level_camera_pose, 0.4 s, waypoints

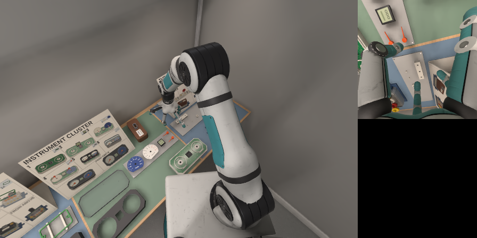R -56 791 558, 0 100 0, 41 0 91, 102, tips 0 -59 147, 112 -37 130, 35 48 147, -35 48 146, -113 -37 129. Camera 1763, 0 83 56, 100 0 0
R486698389500600500541500591102t500500500i500500500m500500500r500500500l500500500

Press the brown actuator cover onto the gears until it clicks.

R446699383500600500577500564103l501500500
